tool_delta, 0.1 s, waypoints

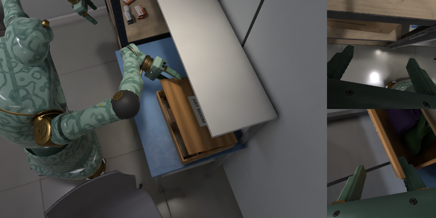R 49 979 552, 86 40 -31, -40 91 8, 56. L -356 1076 990, 47 88 2, 13 -4 -99, 90. Base. Camera 1144, 0 92 40, 100 0 0

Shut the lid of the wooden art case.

R500500500500500500499 L500500500 B500500500
